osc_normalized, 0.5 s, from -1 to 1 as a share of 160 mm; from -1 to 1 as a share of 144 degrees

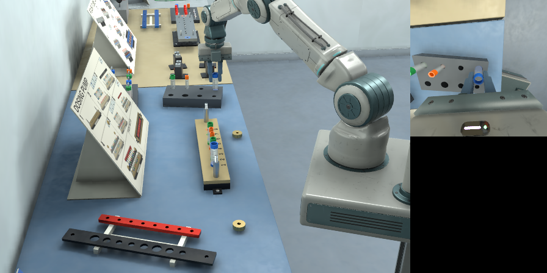R 562 -436 77, -1 -1 -100, -93 -37 1, 20. Base. Camera 64 1327 844, 26 -84 -48, -96 -29 -1

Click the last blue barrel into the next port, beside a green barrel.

[-0.049, 0.219, 0.525, 0.000, 0.000, 0.000, 1.00, 0.000, 0.000, 0.000]
